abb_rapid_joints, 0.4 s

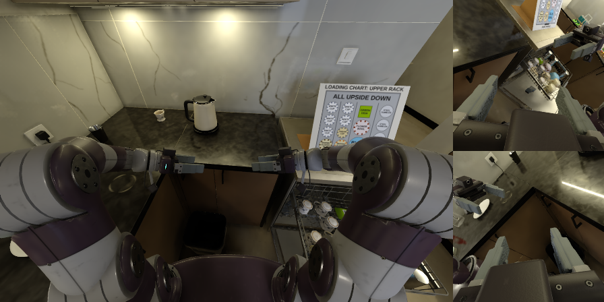R joints 24 0 14 119 -112 -76 75, 397 -118 1061, 30 86 -42, 78 -47 -40, 68. L joints 23 2 10 122 -111 -76 74, 395 113 1061, 30 -86 -42, -79 -47 40, 94. Torso joints 588. Base. Head 0 43. Camera 25 0 1469, 73 0 -68, 0 -100 0
T_ROB_R: MoveAbsJ [24.1,-0.1,14.2,118.9,-111.7,-76.5,74.9], vmax, fine, tool0;
T_ROB_R: g_MoveTo 67.6;
T_ROB_L: MoveAbsJ [23.5,1.9,9.7,122.5,-110.9,-75.9,73.7], vmax, fine, tool0;
T_ROB_L: g_MoveTo 94.0;
Set_torso [588.2];
Set_base [0.0,0.0,0.0];
Set_head [0.0,43.0];

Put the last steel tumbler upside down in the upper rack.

T_ROB_R: MoveAbsJ [24.1,-0.1,14.2,119.0,-111.7,-76.5,74.8], vmax, fine, tool0;
T_ROB_L: MoveAbsJ [23.4,1.9,9.6,122.5,-110.9,-75.9,73.7], vmax, fine, tool0;
Set_base [-2.4,17.3,13.8];
